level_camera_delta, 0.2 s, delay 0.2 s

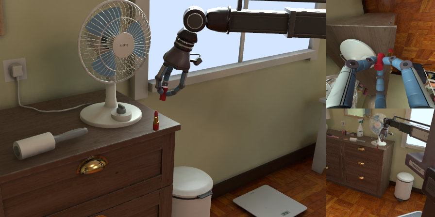R 19 440 1280, -33 94 2, 12 7 -99, 14, tips 0 -17 146, 12 7 145, -12 6 146. Camera 1361, 1 37 93, 100 -3 0

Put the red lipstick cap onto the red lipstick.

R476511456500493480506t500528483i470481474m527479477
